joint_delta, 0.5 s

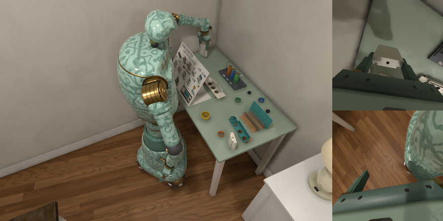R joints 23 26 -120 51 -121 33 -121, 22 -298 509, -41 -5 -91, 20 97 -15, 110. L joints 54 77 -70 60 115 -81 41, 378 656 894, 0 1 -100, 59 -81 -1, 72. Torso joints 381. Base. Camera 174 -922 1956, -7 64 -77, 100 2 -8

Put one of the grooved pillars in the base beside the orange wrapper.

L622445504568486345999490 B500500500
